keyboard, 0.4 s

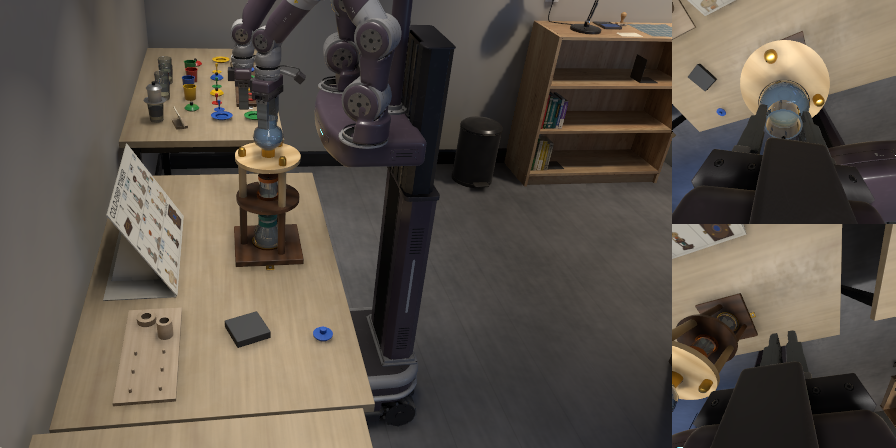R -244 743 1900, 0 100 0, -11 0 99, 13. L -147 689 1648, 1 100 -2, 35 1 94, 47. Base. Camera 1103, 3 52 85, 100 -6 0

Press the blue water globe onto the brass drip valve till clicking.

L> d1 f6 x10
